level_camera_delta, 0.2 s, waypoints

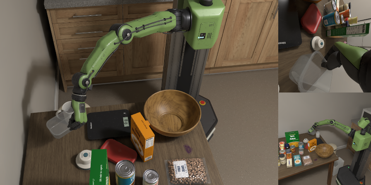R -284 1117 842, -62 76 -19, 55 25 -80, 0, tips 15 41 124, 17 53 125, 7 45 63, -10 42 56. Camera 1255, 1 72 69, 100 -2 0

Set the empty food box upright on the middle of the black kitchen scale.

R501478501500501501500t503519493i502481491m500500500r500499501
